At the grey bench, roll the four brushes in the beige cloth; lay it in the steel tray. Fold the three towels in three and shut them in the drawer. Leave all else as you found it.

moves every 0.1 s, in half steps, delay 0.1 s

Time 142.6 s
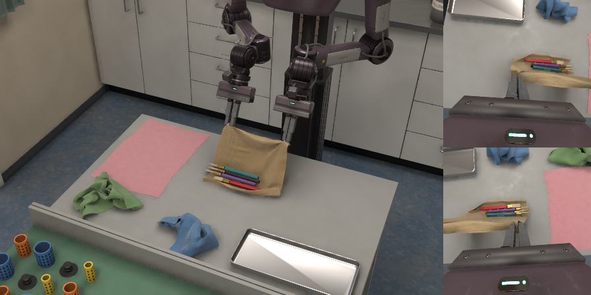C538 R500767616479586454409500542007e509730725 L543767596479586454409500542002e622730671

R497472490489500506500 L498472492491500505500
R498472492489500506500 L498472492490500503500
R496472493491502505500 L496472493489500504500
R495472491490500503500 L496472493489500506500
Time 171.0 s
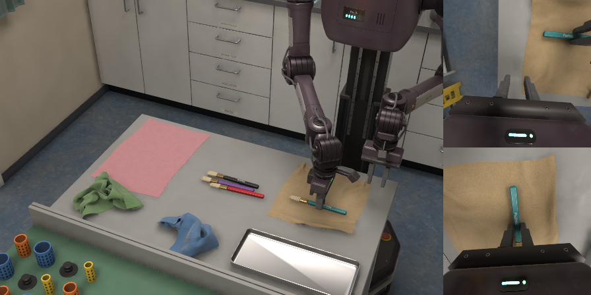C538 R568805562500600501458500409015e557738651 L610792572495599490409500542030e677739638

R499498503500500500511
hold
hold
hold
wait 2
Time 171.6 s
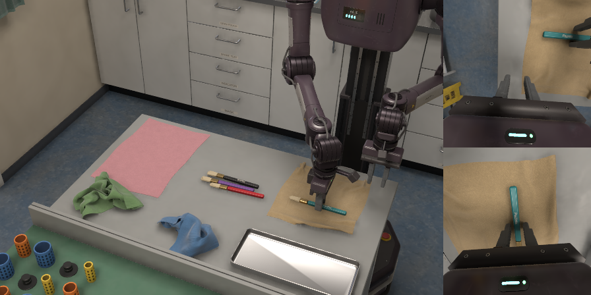C538 R568805562500600501458501409026e557738651 L610792572495599490409500542030e677739638

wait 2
R499480503497498499500
R497462504497498499497
R492462507
R485470511
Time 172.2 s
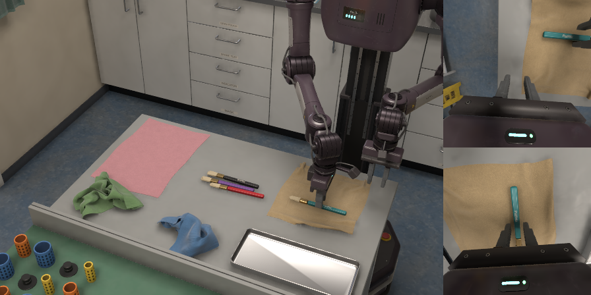C538 R568801562500600499458500409026e557738653 L610792572495599490409500542030e677739638

R469478518
R447484527
R423488538
R409490546
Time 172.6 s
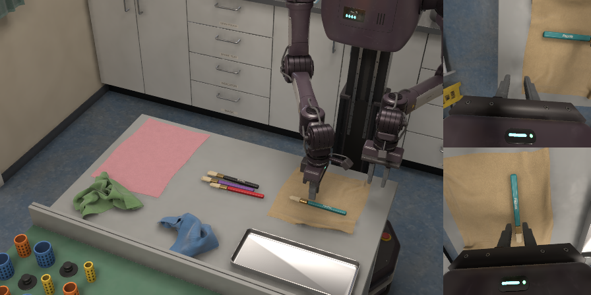C538 R561796566500600500458500409023e556740657 L610792572495599490409500542030e677739638

R404492549
R401494548
R404498546
R409500546500502500500
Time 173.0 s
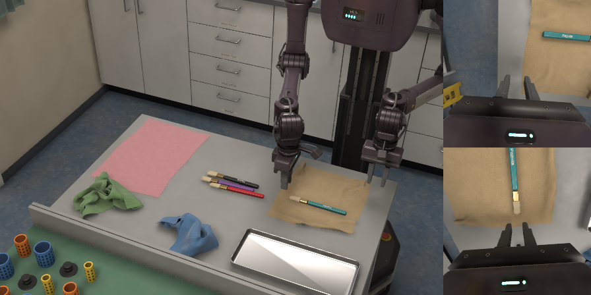C538 R540794576500600499458500409023e555741665 L610792572495599490409500542030e677739638

R407502547
R405502548
R409504546
R418506541500502500500
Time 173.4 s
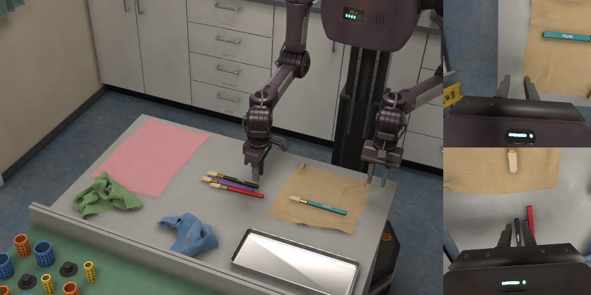C538 R519795586501600499458500409023e555742668 L610792572495599490409500542030e676739638

R439506530
R461508520
R479516512
R492522507
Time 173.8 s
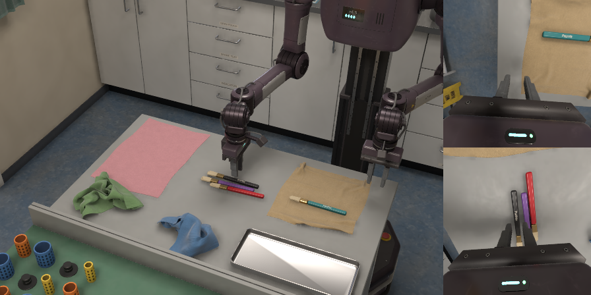C538 R505797593501600499457500410023e554741668 L610792572495599490409500542030e676739638

R499516503
hold
R501498502
hold
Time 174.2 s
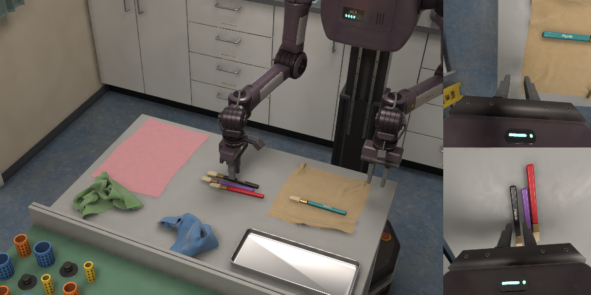C538 R504800593501600499457500410023e552741668 L610792572495599490409500542030e677739638

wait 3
R503498501
hold
hold
R503500501
hold
R502502503501500502500
R504506507
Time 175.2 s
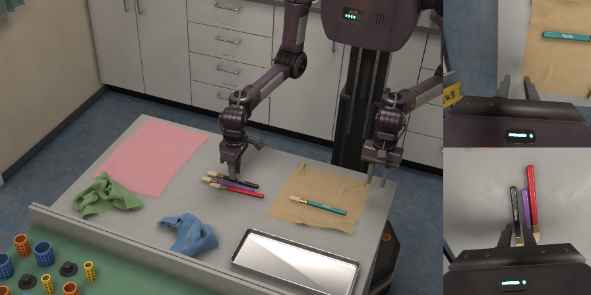C538 R504800593501600499457500410023e552741668 L610792572495599490409500542030e677739638

R505512509501498502500
R503514505
R501516502
R500516500
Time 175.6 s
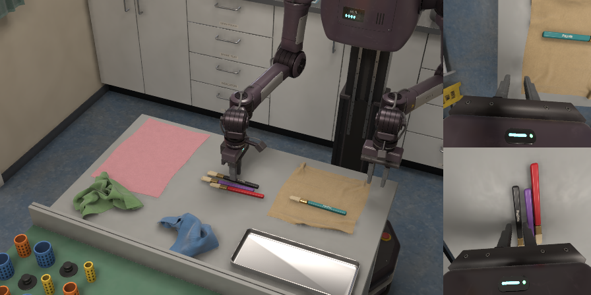C538 R504803594500600500458500409023e552742670 L610792572495599490409500542030e677739638

R500510500
R502510503
hold
hold
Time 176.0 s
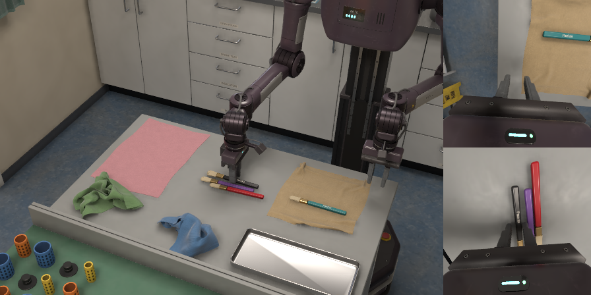C538 R504804593499600499458499409023e551741670 L610792572495599490409500542030e676739638

hold
hold
R504508507502500499496
hold
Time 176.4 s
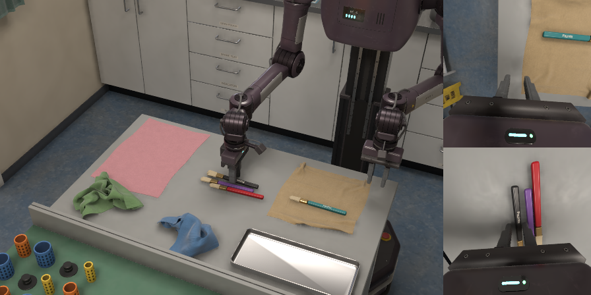C538 R504804593499600499458499409023e551741670 L610792572495599490409500542030e676739638

hold
hold
R504510507503500498496
hold
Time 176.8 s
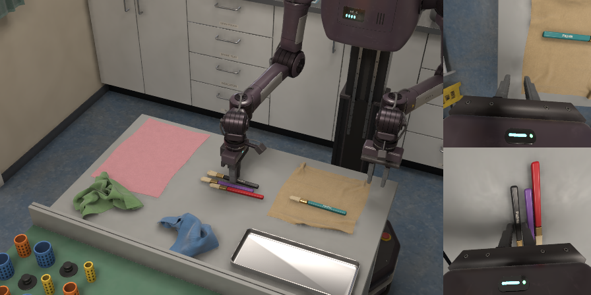C538 R504804593499600499458498409019e551741670 L610792572495599490409500542030e676739638

R504510507502500499496
hold
R503510505502500499497
hold
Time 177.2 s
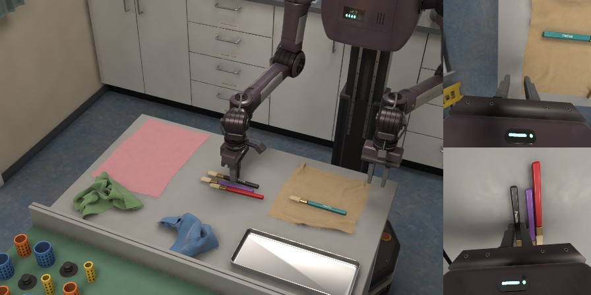C538 R504804593499600499458499409013e551742670 L610792572495599490409500542030e676739638

R503510505502500499497
hold
R502510503502500499497
hold
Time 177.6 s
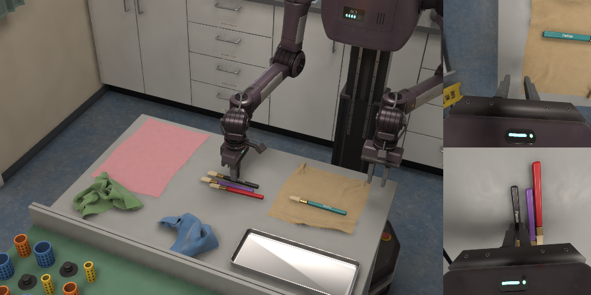C538 R504804594499600499458499409009e551742670 L610792572495599490409500542030e676739638

R502510503502500499497
hold
hold
R502510503500500500500
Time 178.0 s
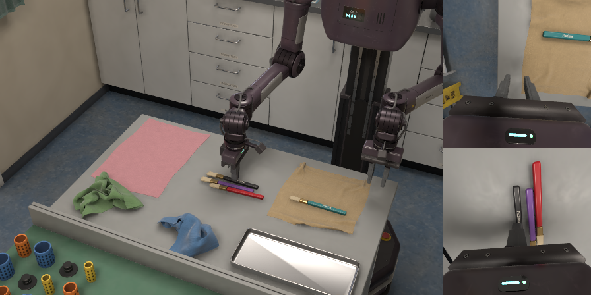C538 R504804594500600500458500409000e551741670 L610792572495599490409500542030e676739638

hold
hold
R503492505
R506476506502500499500
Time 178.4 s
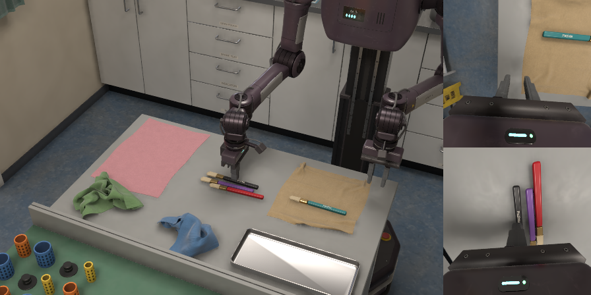C538 R504804594499600499458499409000e551741670 L610792572495599490409500542030e676739638

R510468501
R520474498
R542482488
R561486478
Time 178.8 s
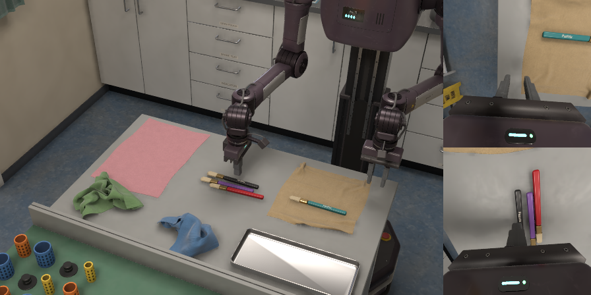C538 R507799593500600500458500409000e553742670 L610792572495599490409500542030e677739638

R580490467
R592492460
R598494459
R598494459
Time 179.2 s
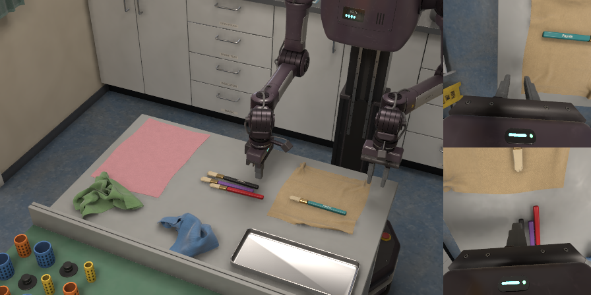C538 R526797586500600500458500409000e555742671 L610792572496599490409500542030e677739638

R595496461
R591498463
R593502462
R597504460
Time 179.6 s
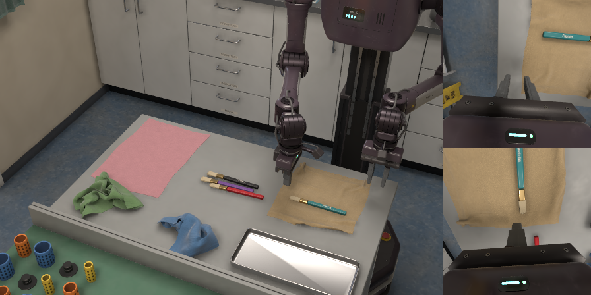C538 R546796577499600501457500409000e555741667 L610792572495599490409500542030e677739638

R595506461
R584506467
R563506477
R540508485
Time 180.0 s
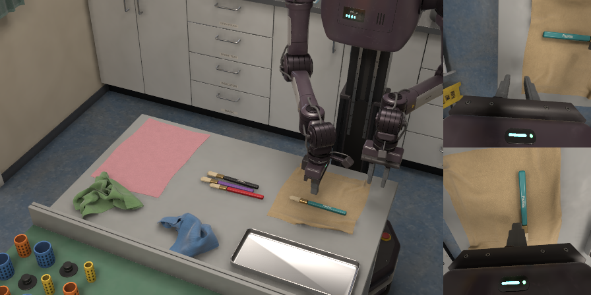C538 R566798569499600501457500409000e556740659 L610792572495599490409500542030e677739638

R519514494
R509518500
R503522501
R501522502
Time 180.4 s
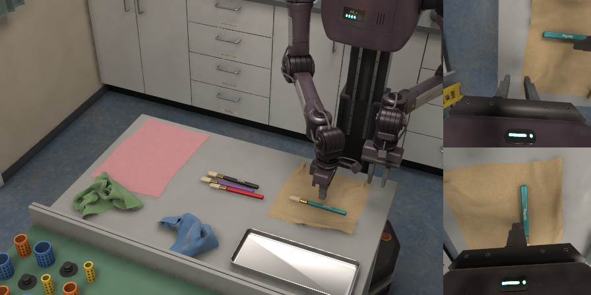C538 R570801567500600500458500409000e557739656 L610792572495599490409500542030e677739638

R501514502
hold
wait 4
R497500504
hold
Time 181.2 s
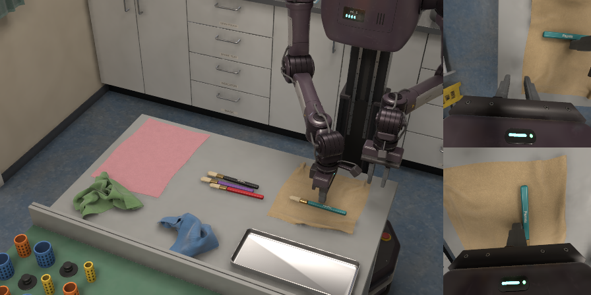C538 R570804567500600500458500409000e557739656 L610792572495599490409500542030e677739638

R499498503
hold
hold
R499482503499500498510
R497464504499500498513
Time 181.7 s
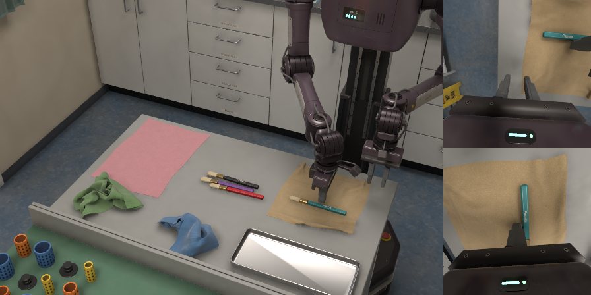C538 R570804567500600500458500409000e557739656 L610792572495599490409500542030e677739638

R491464505
R482474505500498500519
R458482507
R431486511500498500516
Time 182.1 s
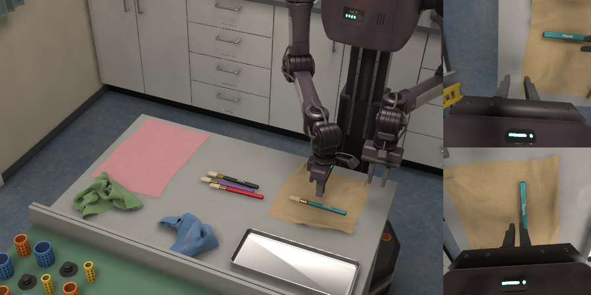C538 R567797567501600500458500409016e558740657 L610792572495599490409500542030e677739638

R410488516500496500500
R400492517500496500503
R401496516500496500500
R406498516500496500500
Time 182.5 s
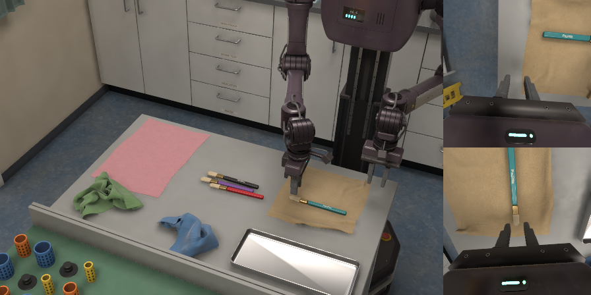C538 R547795570501600500461500408028e556740660 L610792572495599490409500542030e677739638

R406502516499496503500
R409506517499496503500
R428510515500496500500
R455512509500496500500
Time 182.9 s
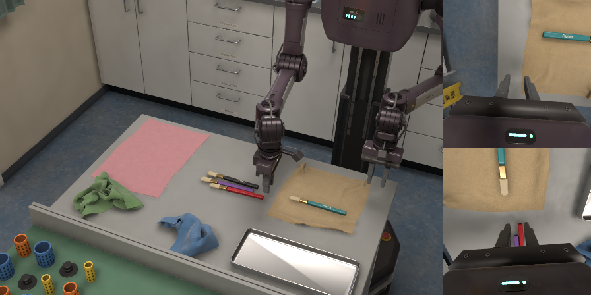C538 R527796573500600500464500407028e552740660 L610792572495599490409500542030e677739638

R478516505
R493520504
R499514503
hold
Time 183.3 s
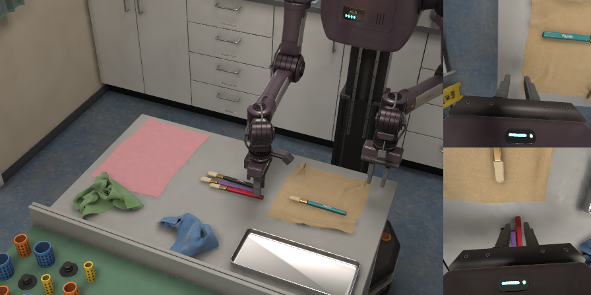C538 R522800574500600500465500406028e550740659 L610792572495599490409500542030e677739638

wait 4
R503498501
hold
hold
hold
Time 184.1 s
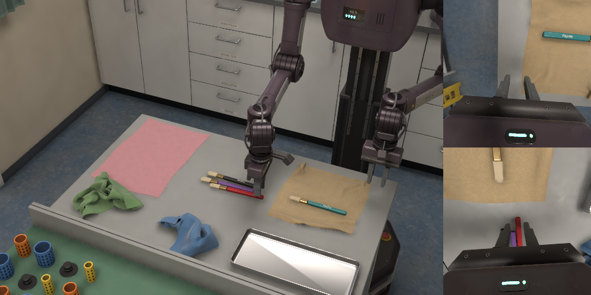C538 R522800574500600500465500406028e550740659 L610792572495599490409500542030e677739638

R500506500
R498512501
R498514501500502500500
R499516503500502500497
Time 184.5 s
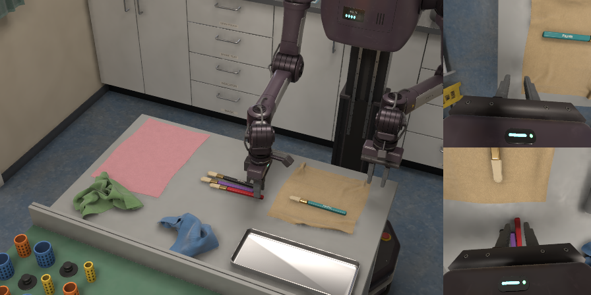C538 R522802574500600500465500406028e549740659 L610792572495599490409500542030e677739638

R498516501
R499514503500500500497
hold
hold
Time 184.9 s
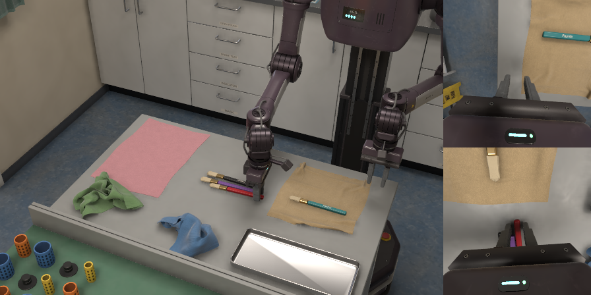C538 R522805574500600500464500407025e548740659 L610792572495599490409500542030e677739638

hold
hold
hold
R500500500500500500495
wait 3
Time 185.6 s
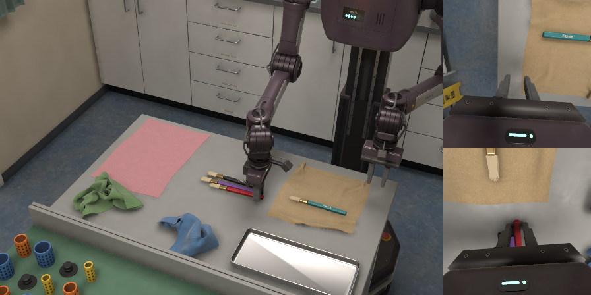C538 R522806574500600500464500407025e548740659 L610792572495599490409500542030e677739638

hold
R501498502500500500495
hold
R501498502500500500495
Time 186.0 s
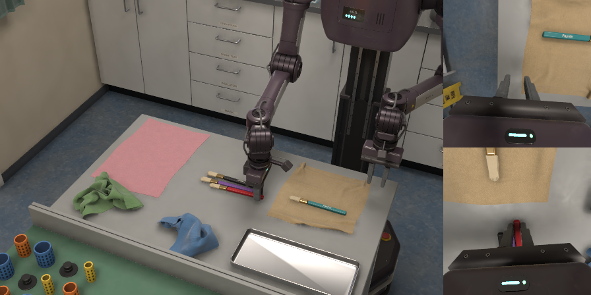C538 R522806574500600500464500407015e548740659 L610792572495599490409500542030e677739638

hold
R501498502498500501495
hold
hold
hold
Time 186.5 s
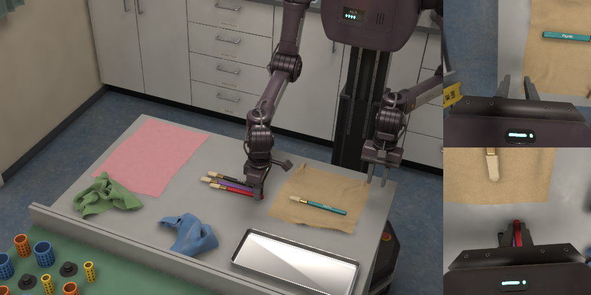C538 R522806574500600500464500407015e548740659 L610792572495599490409500542030e677739638

Re491498491
hold
Re482494487
Re475492484
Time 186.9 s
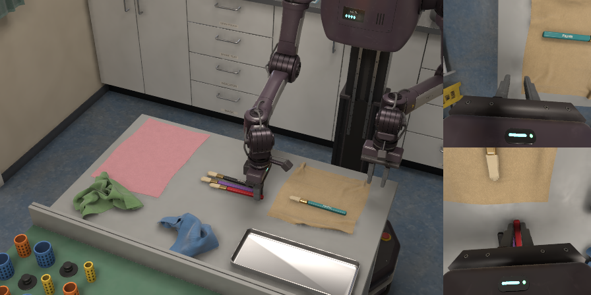C538 R522806574500600500464500407015e547740659 L610792572495599490409500542030e677739638

Re474492482
Re475492484
Re472490483
Re470488483
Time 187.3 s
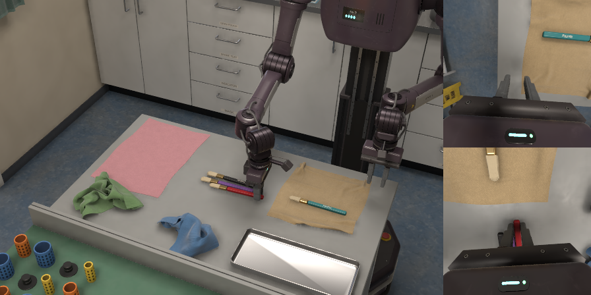C538 R522806574500600500464500407015e541738656 L610792572495599490409500542030e677739638

Re467486482
Re465484483
Re461482483
Re458478482
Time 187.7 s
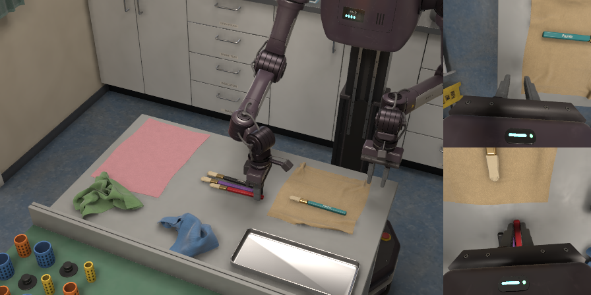C538 R522806574500600500464499407015e534736654 L610792572495599490409500542030e677739638

Re456476483
Re457476485
Re457474485
Re459472484
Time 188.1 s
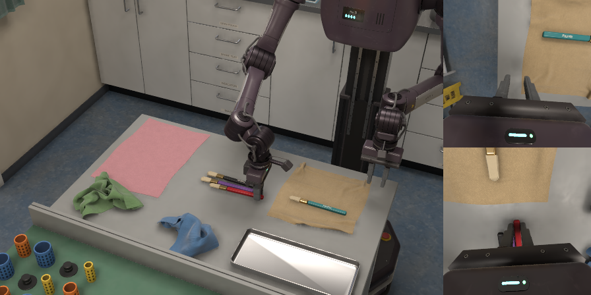C538 R522806574500600500464500407015e525731651 L610792572495599490409500542030e677739638

Re461470483
Re462468482
Re465468483
Re467466482
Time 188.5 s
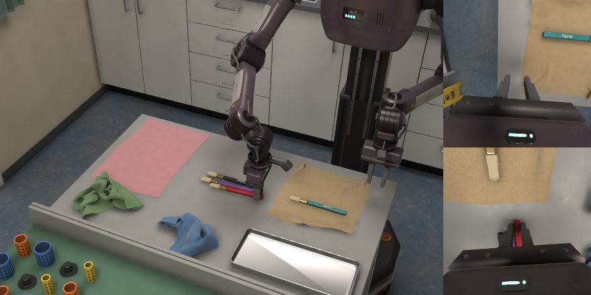C538 R522806574500600500464500407015e516725649 L610792572496599490409500542030e677739638

Re469466481
Re470464480
Re474464478
Re477464476
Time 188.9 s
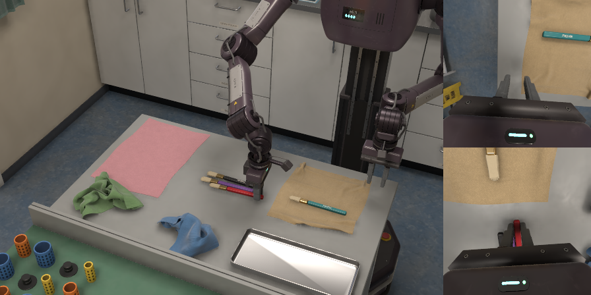C538 R522806574500600500464500407015e509717645 L610792572496599490409500542030e677739638

Re479462475
Re482462476
R501484502
R502468503
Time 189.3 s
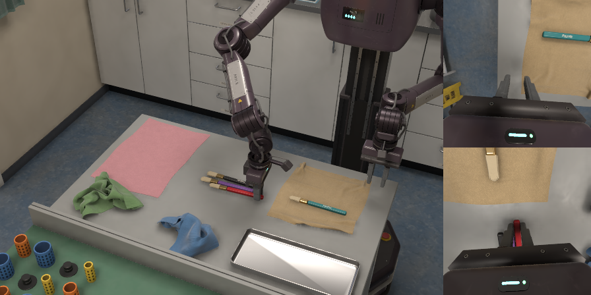C538 R522805574500600500464500407015e504709641 L610792572495599490409500542030e677739638

R504464503
R504470500500502500500
R520476496
R543482490502502499500
